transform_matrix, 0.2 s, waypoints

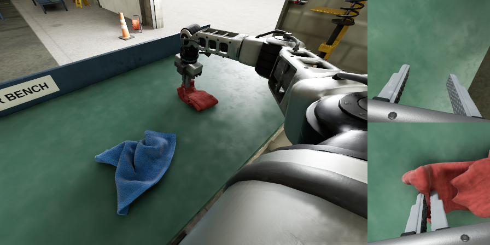R 539 -480 267, 16 -5 -99, -99 1 -16, 8. L 372 273 431, 0 0 -100, -100 -1 0, 59. Base. Head -43 46. Camera 99 -55 656, 51 -48 -72, -68 -73 0
right matrix: -0.020 -0.986 0.163 0.539 -0.999 0.012 -0.048 -0.480 0.046 -0.164 -0.985 0.267; gripper: 0.008
left matrix: 0.013 -1.000 -0.002 0.372 -1.000 -0.013 0.002 0.273 -0.002 0.002 -1.000 0.431; gripper: 0.059
base: 0.000 0.000 0.000
head: -0.751 0.799

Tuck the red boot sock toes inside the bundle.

right matrix: -0.013 -0.972 0.236 0.530 -0.999 0.006 -0.033 -0.480 0.030 -0.236 -0.971 0.275
left matrix: 0.013 -1.000 -0.002 0.372 -1.000 -0.013 0.003 0.273 -0.003 0.002 -1.000 0.431
